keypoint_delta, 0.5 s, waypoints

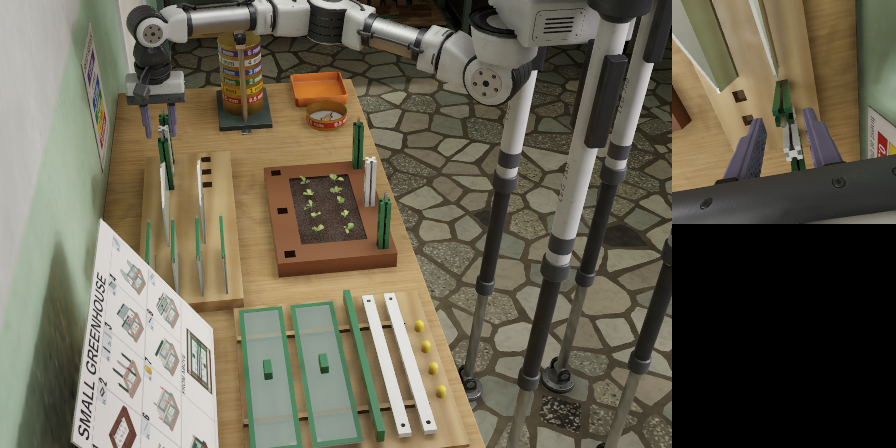R -346 845 1408, -1 100 0, -99 -1 -15, 38. Base. Camera 1013, 1 61 79, 100 -1 0

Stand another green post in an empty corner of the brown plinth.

R500547500 B500500500
